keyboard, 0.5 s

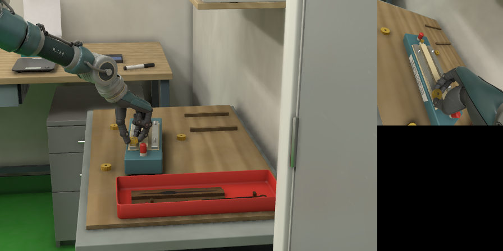R -139 542 1494, 0 100 -1, 75 1 66, 17, tips 14 30 124, 24 61 126, 6 62 125, -10 43 56, -22 42 51. Base. Camera 623, 0 32 95, 100 0 0

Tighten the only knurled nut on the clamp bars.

> e34 x15 index -1 -1 -1
